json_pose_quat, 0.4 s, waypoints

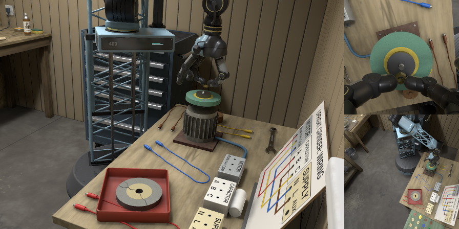R 627 214 214, 0 -1 -100, -82 -57 0, 9, tips 0 -19 158, 30 95 176, 0 14 161, -30 97 176. Base. Camera 1642 -234 575, -87 28 -40, 28 96 7
{"arm": {"position": [0.627, 0.214, 0.214], "rotation": [0.003, 0.885, -0.466, 0.002], "gripper": 0.009, "thumb": [0.000, -0.019, 0.158], "index": [0.030, 0.095, 0.176], "middle": [0.000, 0.014, 0.161], "ring": [-0.030, 0.097, 0.176]}, "base": [0.000, 0.000, 0.000]}

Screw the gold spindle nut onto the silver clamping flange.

{"arm": {"position": [0.626, 0.212, 0.212], "rotation": [0.004, 0.885, -0.466, 0.002], "gripper": 0.000, "thumb": [0.000, -0.014, 0.155], "middle": [0.000, 0.007, 0.157], "ring": [-0.030, 0.096, 0.176]}}
